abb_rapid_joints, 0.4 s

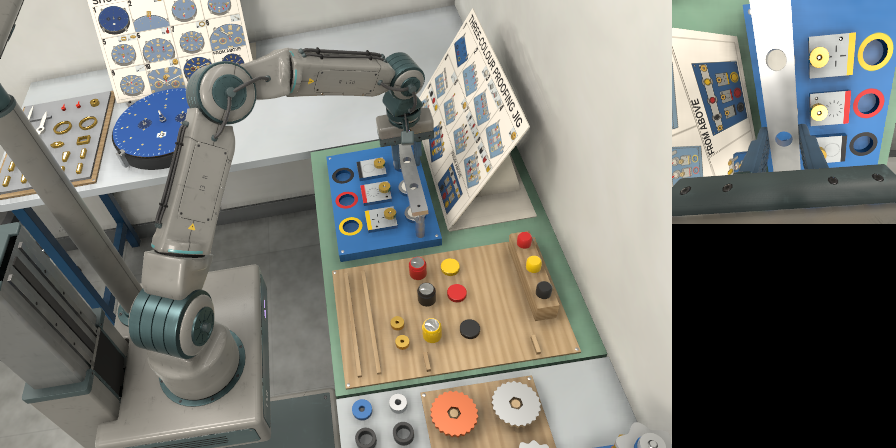R joints -66 47 -44 81 35 66 106, 516 378 108, -1 1 -100, -100 0 1, 32. Torso joints 462. Base. Camera 400 -576 1037, -4 66 -75, 99 -10 -14
MoveAbsJ [-65.9,47.0,-44.4,81.0,34.7,66.0,106.3], vmax, fine, tool0;
g_MoveTo 31.8;
Set_torso [462.0];
Set_base [0.0,0.0,0.0];

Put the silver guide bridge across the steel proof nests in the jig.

MoveAbsJ [-65.8,47.5,-43.9,81.5,35.0,64.9,106.0], vmax, fine, tool0;
g_MoveTo 21.7;
Set_base [0.0,0.1,0.0];
